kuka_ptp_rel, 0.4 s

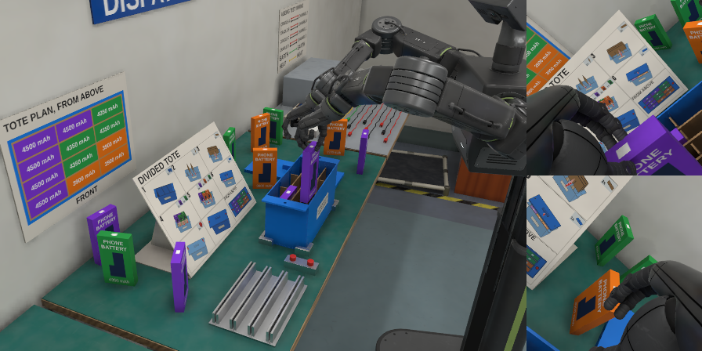R joints 109 43 -124 108 57 -62 92, 563 -199 223, 0 0 -100, 97 -25 0, 36, tips 12 15 105, 20 63 105, 5 63 105, -8 34 56, -17 33 50. L joints 121 33 -118 117 70 -56 79, 504 55 307, 0 -1 -100, -97 25 0, 17, tips 13 -24 104, 20 -53 105, 6 -53 105, -8 -34 48, -17 -32 45. Torso joints 788. Base. Camera 462 1233 839, 12 -87 -47, -99 -15 2

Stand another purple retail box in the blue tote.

R: PTP_REL {A1 0.01, A2 0.03, A3 -0.01, A4 0.05, A5 -0.03, A6 -0.01, A7 0.02}
R: GRIP(36.4)
L: PTP_REL {A1 -2.67, A2 0.08, A3 -0.69, A4 0.46, A5 -4.22, A6 0.95, A7 2.71}
L: GRIP(1.8)
